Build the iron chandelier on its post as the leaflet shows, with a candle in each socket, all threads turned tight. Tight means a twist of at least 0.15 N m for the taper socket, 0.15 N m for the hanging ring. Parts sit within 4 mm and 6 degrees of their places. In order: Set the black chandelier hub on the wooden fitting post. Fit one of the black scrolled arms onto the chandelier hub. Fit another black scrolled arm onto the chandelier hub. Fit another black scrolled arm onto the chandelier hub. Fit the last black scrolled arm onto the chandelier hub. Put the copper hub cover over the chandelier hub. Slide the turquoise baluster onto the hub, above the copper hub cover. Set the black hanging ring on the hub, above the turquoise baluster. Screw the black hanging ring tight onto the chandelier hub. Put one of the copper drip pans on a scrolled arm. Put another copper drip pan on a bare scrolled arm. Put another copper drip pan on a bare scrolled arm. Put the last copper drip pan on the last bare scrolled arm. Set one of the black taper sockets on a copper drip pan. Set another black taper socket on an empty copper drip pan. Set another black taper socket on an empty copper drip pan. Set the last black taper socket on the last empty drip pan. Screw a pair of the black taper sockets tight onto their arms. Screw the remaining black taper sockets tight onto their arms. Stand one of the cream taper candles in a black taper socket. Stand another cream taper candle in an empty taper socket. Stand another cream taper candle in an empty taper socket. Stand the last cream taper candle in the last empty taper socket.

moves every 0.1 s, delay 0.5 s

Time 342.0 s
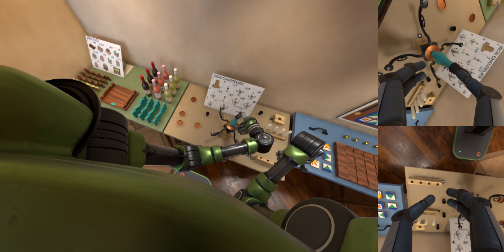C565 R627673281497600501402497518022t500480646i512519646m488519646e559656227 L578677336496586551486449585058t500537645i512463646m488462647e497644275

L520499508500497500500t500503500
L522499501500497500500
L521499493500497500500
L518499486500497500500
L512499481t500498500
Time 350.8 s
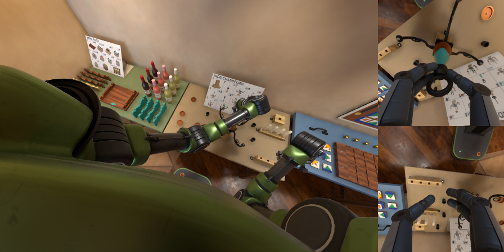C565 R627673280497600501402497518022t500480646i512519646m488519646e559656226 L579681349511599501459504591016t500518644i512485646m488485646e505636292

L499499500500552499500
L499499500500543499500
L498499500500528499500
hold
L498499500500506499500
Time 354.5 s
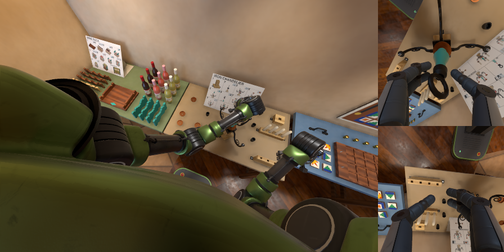C565 R627673280497600501402497518022t500480646i512519646m488519646e559656227 L579682349511599499479503598037t500528645i512474647m488473647e502638291

Lt500496500i500505500m500505500
Lt500496500i500505500m500505500
Lt500496500i500501500m500505500
Lt500499500i500501500m500501500
Lt500491497i500508497m500507497
Lt500483492i500515494m500513494
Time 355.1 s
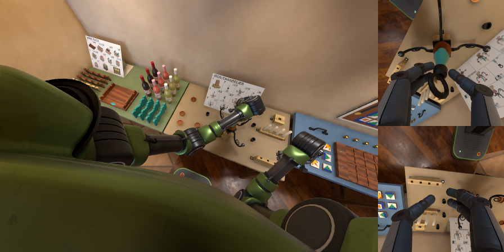C565 R627673280497600501402497518022t500480646i512519646m488519646e559656227 L579682349511599499480503598024t500522645i512481647m488480647e502638291

Lt500483492i500515494m500514494
L498499499500502500500t500484493i500514495m500513495
L498498499500508500500t500485494
L499498499500516500500i500514495
L499498499500526500500
L499498500500534500500t500482493i500516494m500514495
L499499500500539500500t500480491i500518493m500515494
L499499500500541499500t500478491i500519493m500515494
L499499500500542499500
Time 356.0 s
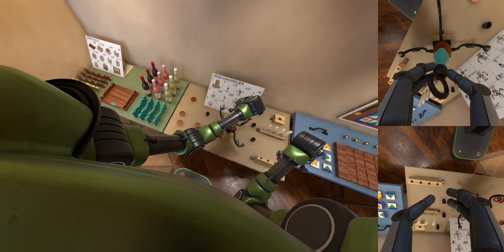C565 R627673280497600501402497518022t500480646i512519646m488519646e559656226 L579682349511599499484503599018t500519644i512483646m488484646e501639291

L499499499500542499500t500479491
L499499499500537499500m500516493
L498499499500531499500
L498499499500520499500
hold
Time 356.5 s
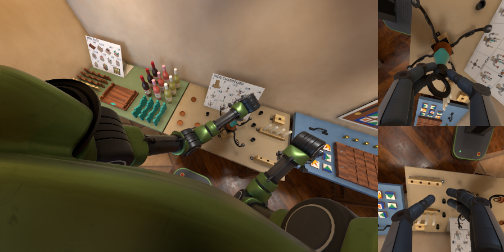C565 R627673280497600501402497518022t500480646i512519646m488519646e559656226 L580682349508599493532504595016t500518644i512484646m488485646e496641291

hold
hold
hold
Lt500484493i500514494m500512495
Lt500495498i500505498m500504498
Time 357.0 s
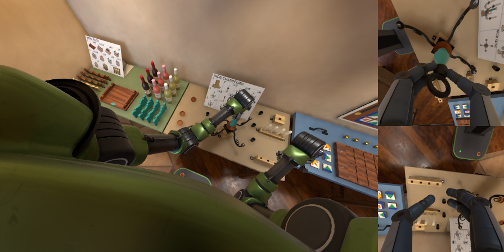C565 R627673280497600501402497518022t500480646i512519646m488519646e559656226 L580682349505599491570503572016t500518644i512484646m488485646e494641293

Lt500501500i500499500m500499500
Lt500502500i500498500m500498500
Lt500503500i500497500m500497500
Lt500503500i500496500m500496500
L499499500t500508500i500491500m500489500
Lt500508501m500491500
Lt500504501
